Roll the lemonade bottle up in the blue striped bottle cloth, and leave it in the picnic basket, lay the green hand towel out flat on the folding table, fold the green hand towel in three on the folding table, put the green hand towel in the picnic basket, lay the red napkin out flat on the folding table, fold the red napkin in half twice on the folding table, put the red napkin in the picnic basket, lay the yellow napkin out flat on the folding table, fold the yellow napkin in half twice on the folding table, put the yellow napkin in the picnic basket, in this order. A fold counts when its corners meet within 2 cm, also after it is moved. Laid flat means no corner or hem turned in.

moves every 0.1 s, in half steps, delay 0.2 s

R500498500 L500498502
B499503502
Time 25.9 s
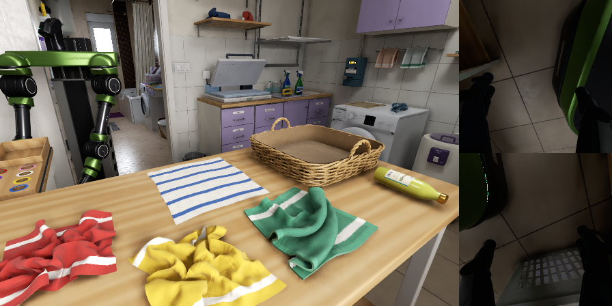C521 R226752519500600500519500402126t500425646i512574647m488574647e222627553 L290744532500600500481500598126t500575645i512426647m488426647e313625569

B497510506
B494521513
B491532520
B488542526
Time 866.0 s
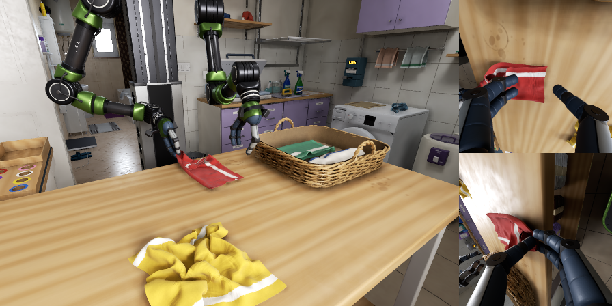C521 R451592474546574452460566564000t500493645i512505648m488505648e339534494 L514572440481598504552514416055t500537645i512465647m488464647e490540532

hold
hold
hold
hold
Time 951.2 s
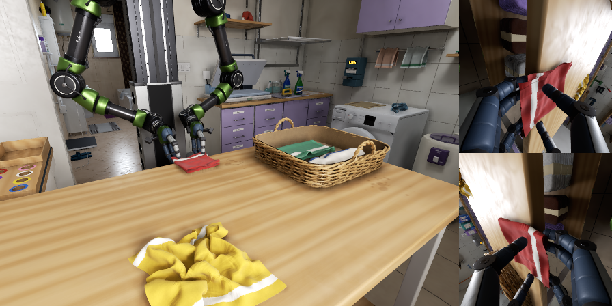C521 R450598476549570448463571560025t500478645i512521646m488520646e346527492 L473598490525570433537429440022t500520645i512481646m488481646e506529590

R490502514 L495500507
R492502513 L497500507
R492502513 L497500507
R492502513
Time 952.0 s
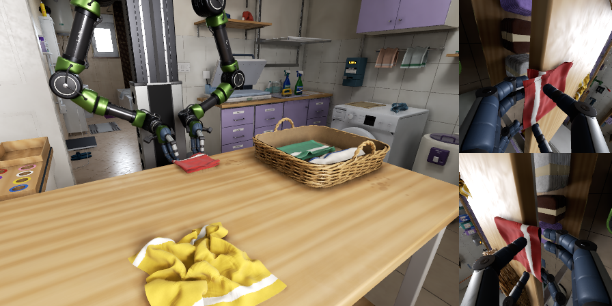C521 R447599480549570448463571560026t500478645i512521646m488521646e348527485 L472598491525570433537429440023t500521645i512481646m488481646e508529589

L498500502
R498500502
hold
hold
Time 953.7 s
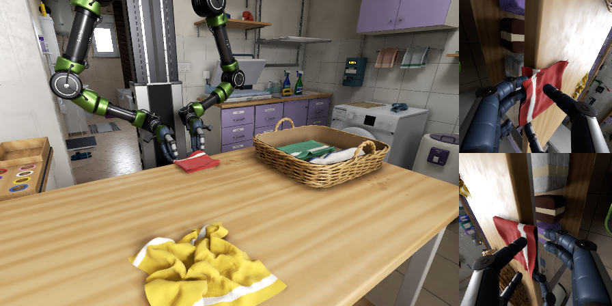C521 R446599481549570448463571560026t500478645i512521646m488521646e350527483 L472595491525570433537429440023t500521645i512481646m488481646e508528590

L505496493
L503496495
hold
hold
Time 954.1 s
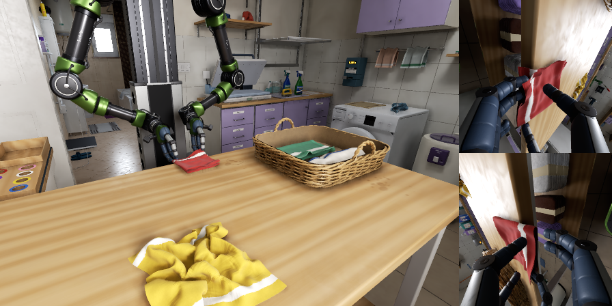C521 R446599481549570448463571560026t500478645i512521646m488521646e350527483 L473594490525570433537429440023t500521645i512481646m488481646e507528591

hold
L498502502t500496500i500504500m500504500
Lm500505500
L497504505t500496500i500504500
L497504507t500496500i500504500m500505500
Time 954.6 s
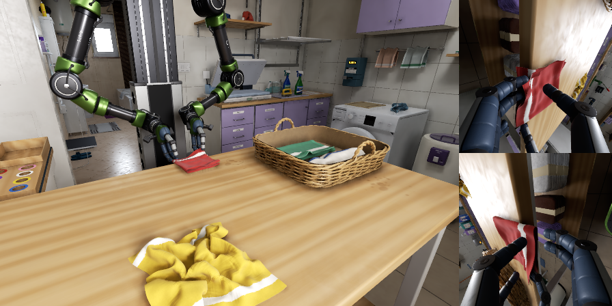C521 R446599481549570448463571560026t500478645i512521646m488521646e350527483 L473594489525570433537429440022t500520645i512481646m488481646e507528592

L497506507t500496500i500504500m500505500
L497506507t500496500i500504500m500505500
L497506507t500496500i500505500m500505500
L495506507t500496500i500505500m500505500
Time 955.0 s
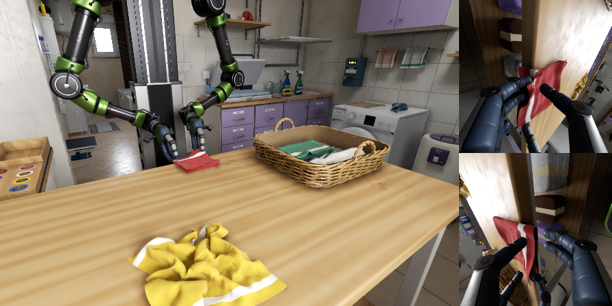C521 R446599481549570448463571560026t500478645i512521646m488521646e350527483 L473595490525570433537429440011t500515645i512486646m488487647e507528591

L495506507t500496500i500505500m500505500
L497506505t500496500i500505500m500505500
L499504504t500496500i500505500m500505500
Lt500495500i500505500m500505500
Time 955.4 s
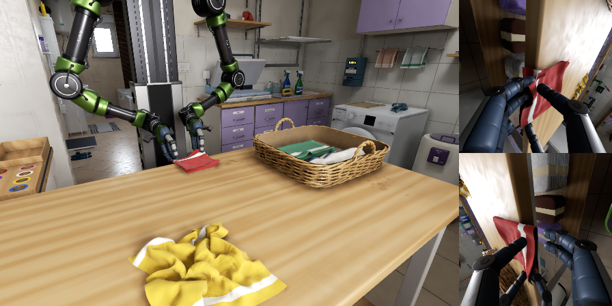C521 R446599481549570448463571560026t500478645i512521646m488521646e350527483 L472596491525570433537429440001t500510645i512491647m488493647e508529590

Lt500495500i500506500m500505500
Lt500498499i500504499m500503499
Lt500492496i500507497m500508496
Lt500485493i500511495m500513494
Lt500481491i500514493m500516493
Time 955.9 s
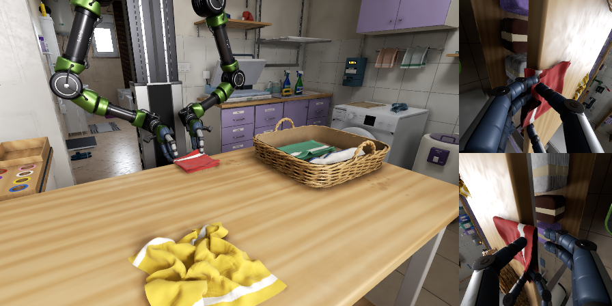C521 R446599481549570448463571560026t500478645i512521646m488521646e350527483 L472596491525570433537429440000t500509646i512496648m488495648e508529590

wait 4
L500500502
L502502502500502500500
L505502503500504500500
L507502503
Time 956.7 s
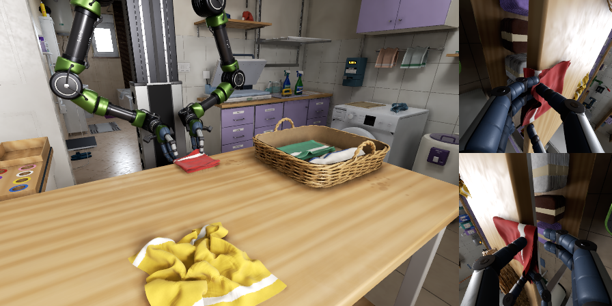C521 R446599481549570448463571560026t500478645i512521646m488521646e350527483 L472596491525570433537429440000t500508646i512496647m488496648e508529590

L507502503500504500500
L507502503
L507502503500504500500
L507502503500504500500
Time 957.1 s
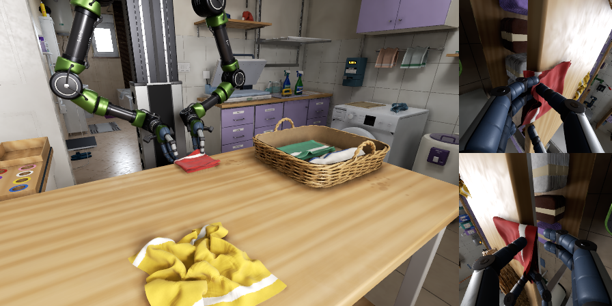C521 R446599481549570448463571560026t500478645i512521646m488521646e350527483 L473597492524570433536429439000t500508646i512496647m488496648e508528591

L506502501500504500500
L506502501500504500500
L507502503
L507502503500504500500
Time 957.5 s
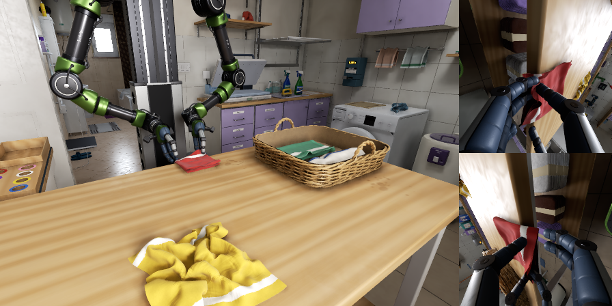C521 R446599481549570448463571560026t500478645i512521646m488521646e350527483 L474597492522570432535429438000t500508646i512496647m488496648e508527593

L507502503
L507502503500504500500
hold
L504502501
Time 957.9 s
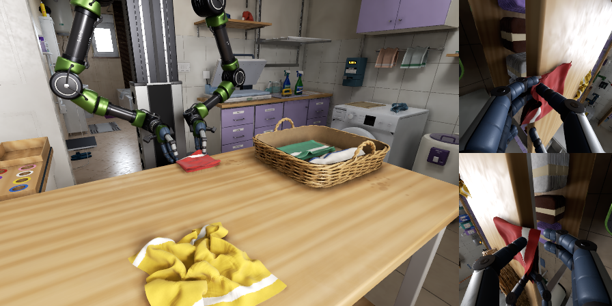C521 R446599482549570448463571560026t500478645i512521646m488521646e350527483 L475598492521570432534429438000t500508646i512496647m488496648e508527594

hold
hold
hold
hold
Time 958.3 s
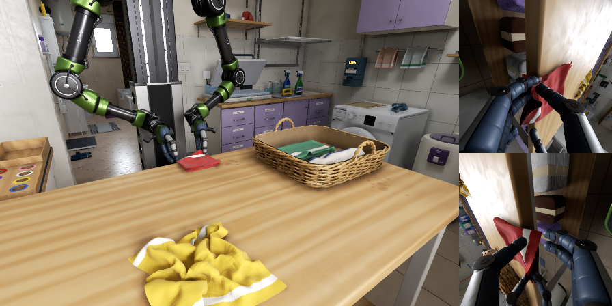C521 R446599482549570448463571560026t500478645i512521646m488521646e350527483 L476598492520570432533429437000t500508646i512496647m488496648e508526596

hold
L500498498t500489494i500507496m500508495
L502496498t500502498i500494499m500495498
L501494496t500511499i500486499m500486498
L503494495t500513500i500485500m500485499
L503494495
L503494495i500495500
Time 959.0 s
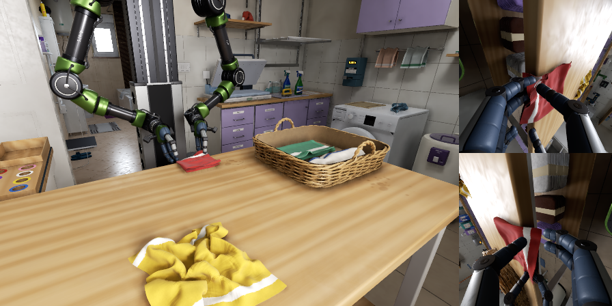C521 R446599482549570448463571560026t500478645i512521646m488521646e350527483 L476597492520570432533429437007t500513645i512489646m488489646e508526596

L503494495m500498500
L503492495
L503492495
L501494496
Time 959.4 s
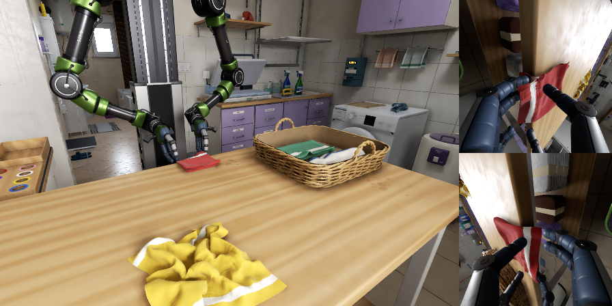C521 R446599482549570448463571560026t500478645i512521646m488521646e350527483 L477597491520570432533429437023t500521645i512481646m488481646e507526597

hold
hold
L500498500
hold
hold
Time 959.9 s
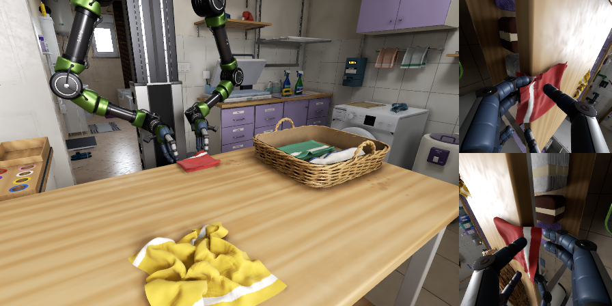C521 R446599482549570448463571560026t500478645i512521646m488521646e350527483 L477596490520570432533429437023t500521645i512481646m488481646e506526598

hold
L497500505
L495500509500498500500
L494502511
L492502512
L492502512500498500500
L492502512
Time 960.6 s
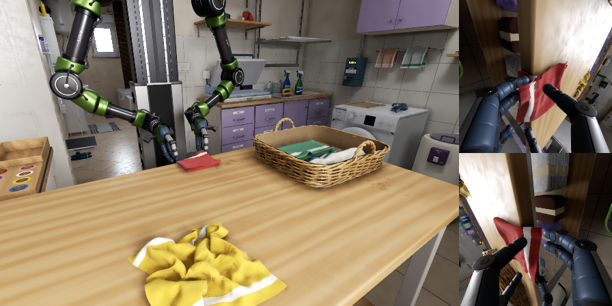C521 R446599482549570448463571560026t500478645i512521646m488521646e350527483 L476596491521570432533429438023t500521645i512481646m488481646e507526597

L492502512500498500500
L492504513500496500500
L490504512
L490504512500496500500
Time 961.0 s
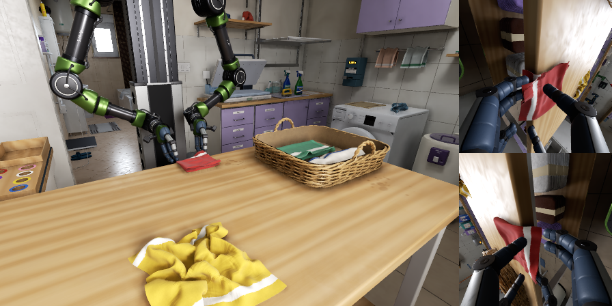C521 R446599482549570448463571560026t500478645i512521646m488521646e350527483 L475596493521570432534429438023t500521645i512481646m488481646e510526595

L489504510500496500500
L492506512500496500500
L491506510500496500500
L491508510
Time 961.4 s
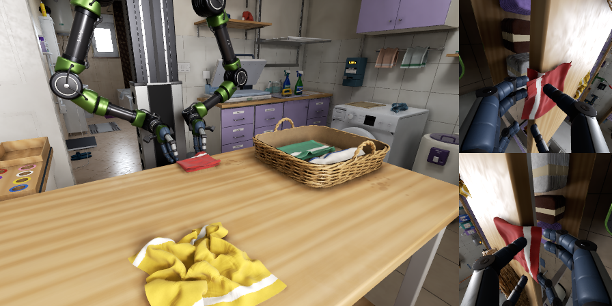C521 R446599482549570448463571560026t500478645i512521646m488521646e350527483 L474597495523570432535429439023t500521645i512481646m488481646e511527591

L491508508500496500500
L491508506
L491510506
L491510506500498500500
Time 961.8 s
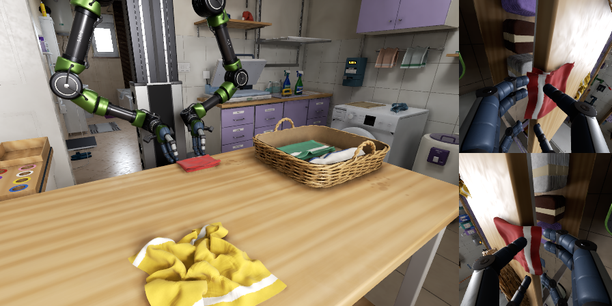C521 R446599481549570448463571560026t500478645i512521646m488521646e350527483 L473598496524570433537429440023t500521645i512481646m488481646e512527588

hold
hold
hold
hold
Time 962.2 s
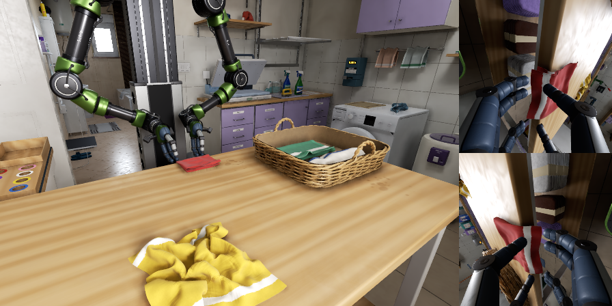C521 R446599481549570448463571560026t500478645i512521646m488521646e350527483 L471600497525570433537429440023t500521645i512481646m488481646e512528586

hold
R502502502t500491500i500509500m500509500 L500502500500500498500t500509500i500490500m500491500
R504504501498500498500t500483500i500517500m500517500 L498504500498500498500t500517500i500482500m500483500
R505506503495500497500 Lt500517500i500482500m500483500
R507506503m500510500 L498504500496500499500
R507506503495500497500 L500504498495500497500
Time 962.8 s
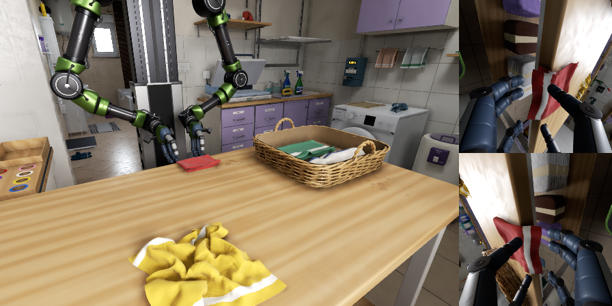C521 R446599482549569447463572559047t500467645i512531646m488531646e350527483 L471600497525569433537429440044t500532646i512470647m488470646e511528586

R506506501 Li500498500
R506506501495500497500 L500504498495500497500
R504504499 L500504498
R504504499495500497500 L502504498495500497500
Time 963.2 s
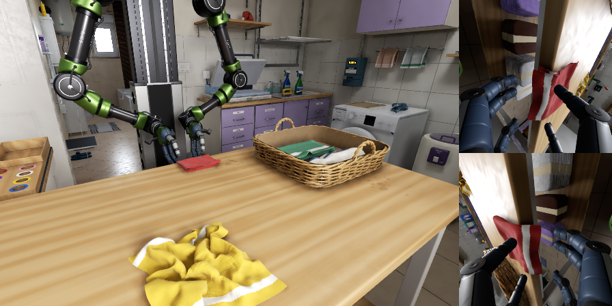C521 R447600482551567446464573558059t500461645i512537646m488537646e352528484 L471601496526568431536427442059t500539645i512462646m488463646e511529585

R504504499
R504504499495500497500 L502502498495500497500
R504504497 L502502498
R504504497495500497500 L502502498495500497500
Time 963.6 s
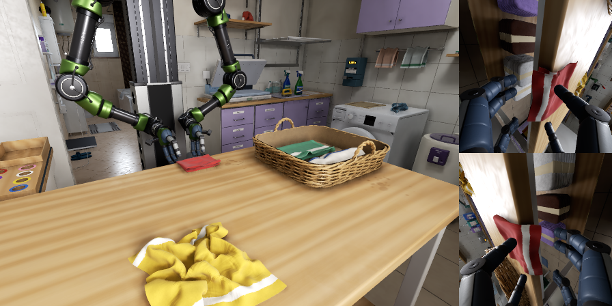C521 R448601481552565444465575556059t500461645i512538646m488537646e353529485 L471601496527566430535425444060t500539645i512462646m488463646e510529584

R504504497495500497500 L502502498495500497500
R504504497493500497500 L502504498493500497500
R501502496493500497500 L501504496493500497500
R503502495493500497500 L501502496493500497500
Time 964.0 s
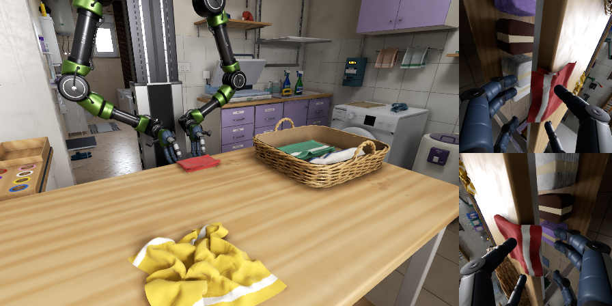C521 R449602481553563443467577554059t500461645i512538646m488537646e354529486 L472602495528564428534423445060t500539645i512462646m488463646e509530583

R503502495493500497500 L501502496493500495500
R503502495493500495500 L503502495
R503502495 L503502495493500495500
R503502493495500495500 L505502493
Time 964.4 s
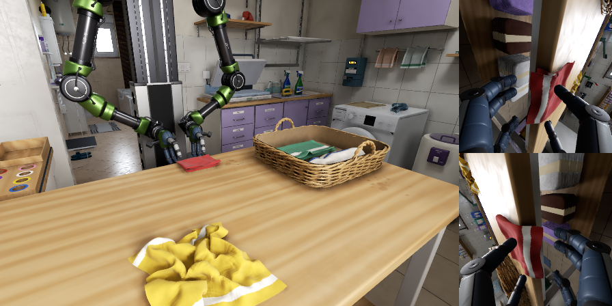C521 R449602480554560441468580551059t500461645i512538646m488537646e355530487 L472602494529560426532421448060t500539645i512462646m488463646e508530583

R505502491495500497500 L507502491493500497500
R508500487 L508500487
R511500482 L511500482
R516500475 L514500475
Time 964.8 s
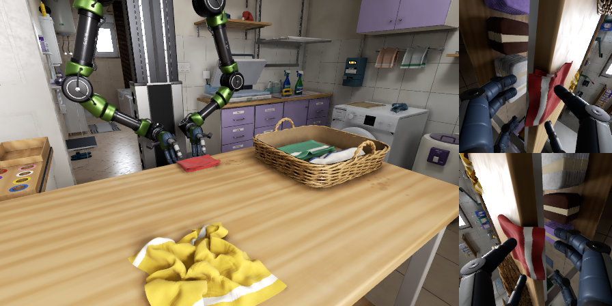C521 R450602479555557439470582549059t500461645i512538646m488537646e356530488 L473602493531557424531419451060t500539645i512462646m488463646e506531582

R518500473 L518500473
R516500475 L516500475
R511500482 L513500482
R506500489 L508500488
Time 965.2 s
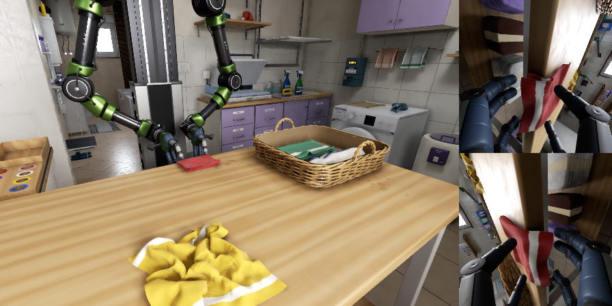C521 R453603475555557439470582549059t500461645i512538646m488537646e355531492 L475603489531557424530418451060t500539645i512462646m488463646e503531585

hold
hold
hold
hold
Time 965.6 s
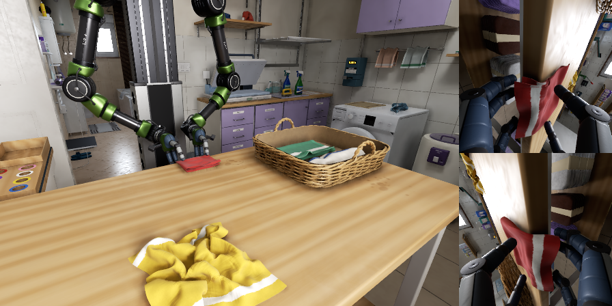C521 R454603473555557439470582549059t500461645i512538646m488537646e354531495 L477603487531557424531418451060t500539645i512462646m488463646e501531586

R500494500 L498496500
R500490500 L498490500
R500486500 L500486500
R500486500 L500484502
R498486502 L500486502
R498486502 L498486502
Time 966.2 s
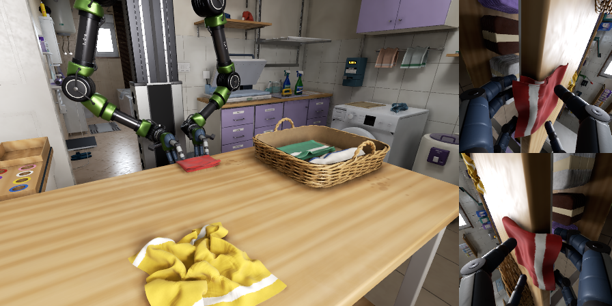C521 R454601473555556439470582549059t500461645i512538646m488537646e354531495 L477602487531557424530418451060t500539645i512462646m488463646e502531587

R498488502 L498488500
R498488502 L498488502
R499488504 L497490505
R497488507 L497488507
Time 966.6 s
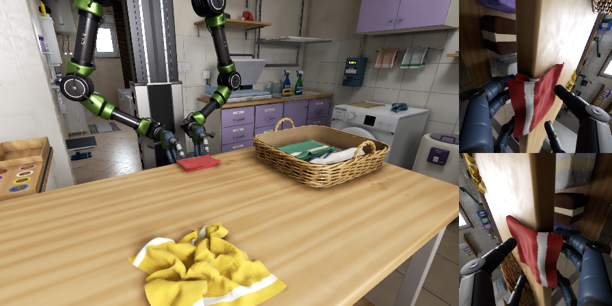C521 R454599473555557439470582549059t500461645i512538646m488537646e353530494 L477599487531557424531418451060t500539645i512462646m488463646e503531588

R497488507 L497488507
R497490507 L497488507
R497488505 L497488505
R497488505 L497488505
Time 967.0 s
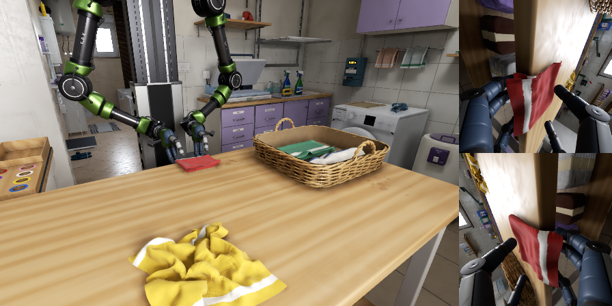C521 R453598474555557439470582549059t500461645i512538646m488537646e352530493 L476598488530557424530418451060t500539645i512462646m488463646e504530588

R497488505 L497488505
R497488505 L497488505
R499488504 L498488502
R498488502 L498488502
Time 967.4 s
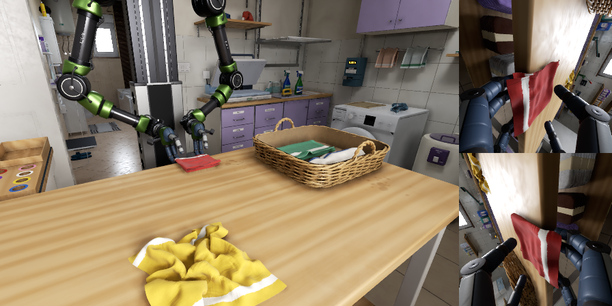C521 R453596474555557439470582549059t500461645i512538646m488537646e351529492 L476596489531557424530418451060t500539645i512462646m488463646e505530588

R498488502 L500488502
R498488500 L500488502
R500486500 L500488500
R500486500 L500488500
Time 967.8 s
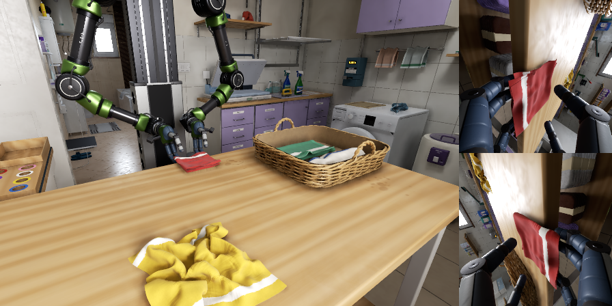C521 R453594475555557439470582549059t500461645i512538646m488537646e350529491 L475594489531557424530418451060t500539645i512462646m488463646e506529589

R502488500 L500486498
R502488498 L502488498
R502488498 L502488498
R501488496 L502488498
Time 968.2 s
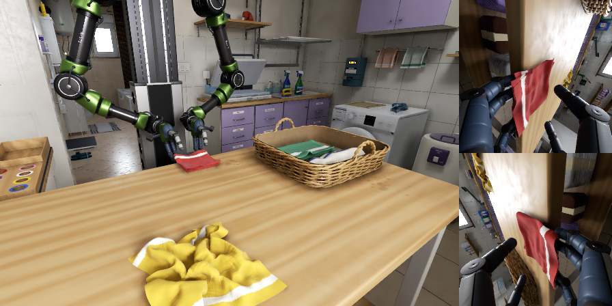C521 R453592475555557439470582549059t500461645i512538646m488537646e349528491 L476592489530557424530418451060t500539645i512462646m488463646e507529589

L502490498
hold
R500498500
hold
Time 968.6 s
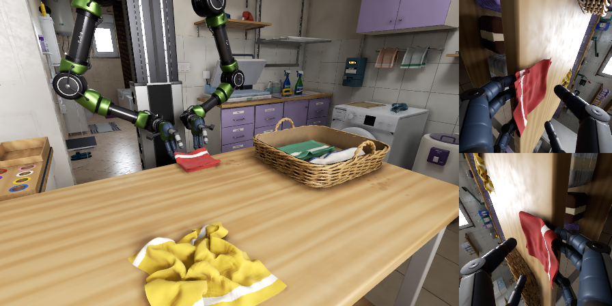C521 R453590474555557439470582549059t500461645i512538646m488537646e348528491 L476590488531557424530418451060t500539645i512462646m488463646e507529590

hold
R497502507 L497504505
R494506511 L494506511
R490510514 L490510516
R490512516 L490512516
R490514516 L488514516
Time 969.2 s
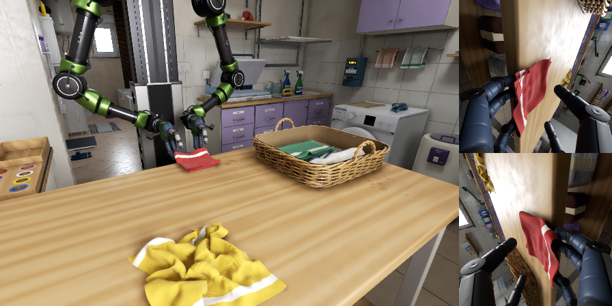C521 R453591474555556439470582549059t500461645i512538646m488537646e349528491 L476591489530557424530418451060t500539645i512462646m488463646e507529590

R491518518 L488516516
R490520516 L490520516
R492524513 L492524513
R494524511 L494526511
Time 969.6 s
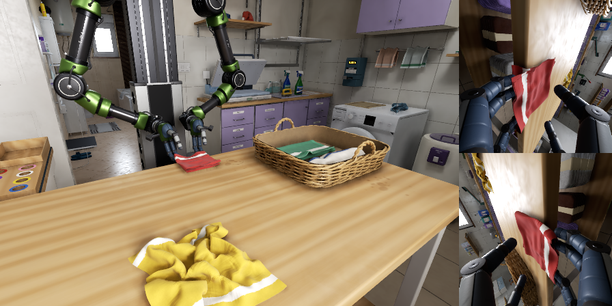C521 R451593477555556439470582548059t500461645i512538646m488537646e351528488 L474593491531557423530418451060t500539645i512462646m488463646e509529587

R495526509 L495526509
R497526505 L497526505
R498528500 L498526502
R502526498 L502526498
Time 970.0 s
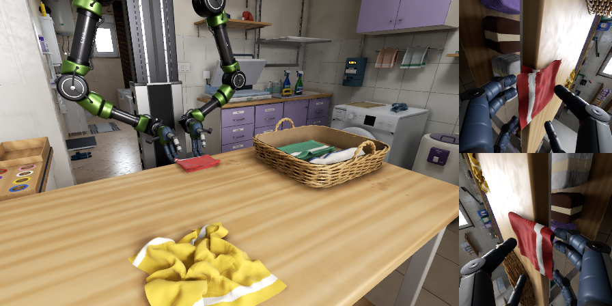C521 R450597479555556439470582548059t500461645i512538646m488537646e354529487 L473597493531557423530418451060t500539645i512462646m488463646e509530584

R505524493 L505524493
R507518491 L507520491
R508512487 L508512487
R511506482 L511506482
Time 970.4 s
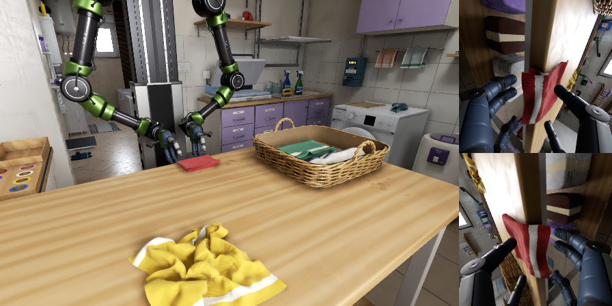C521 R450601478555556439470582549059t500461645i512538646m488537646e356530488 L473601493531557424530418451060t500539645i512462646m488463646e506531583

R513502478 L513502478
R514500477 L513502478
R513500480 L513500480
R510498486 L510498486
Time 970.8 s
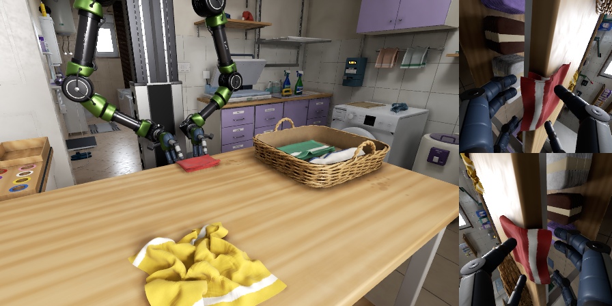C521 R452603476555556439470582549059t500461645i512538646m488537646e355531492 L475602490531557424530418451060t500539645i512462646m488463646e504531585

R505494493 L507494493
R504488497 L504488497
R500484498 L500484500
R500484500 L500484500
